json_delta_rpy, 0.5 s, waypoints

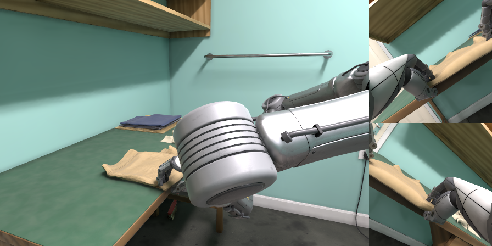R 651 -87 815, 64 0 -77, 77 0 64, 23, tips 15 28 134, 25 68 136, 6 67 136, -11 65 132. L 649 130 814, 64 -5 -77, -76 5 -64, 22, tips 15 -29 134, 25 -67 136, 7 -68 136, -11 -67 132. Base. Camera 333 721 1171, 40 -88 -25, -91 -41 -1

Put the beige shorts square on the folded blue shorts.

{"right": {"position": {"x": 4.5, "y": 0.7, "z": 3.1}, "grip": 0.02, "thumb": {"thumb_x": 1.1, "thumb_y": 9.5, "thumb_z": -0.1}, "index": {"index_x": -0.4, "index_y": -12.4, "index_z": -0.8}, "middle": {"middle_x": 0.0, "middle_y": -10.3, "middle_z": -0.7}, "ring": {"ring_x": 0.0, "ring_y": -11.5, "ring_z": 0.2}}, "left": {"position": {"x": 4.3, "y": -0.3, "z": 3.5}, "rotation": {"roll": 0.0, "pitch": 0.1, "yaw": 0.0}, "grip": 0.00, "thumb": {"thumb_x": 1.5, "thumb_y": -8.4, "thumb_z": 0.2}, "index": {"index_x": 0.3, "index_y": 11.8, "index_z": -0.3}, "middle": {"middle_x": 0.0, "middle_y": 10.4, "middle_z": 0.1}, "ring": {"ring_x": 0.0, "ring_y": 11.3, "ring_z": -0.8}}, "base": {"forward": 0.2, "left": -0.1, "turn_left": 0.0}}
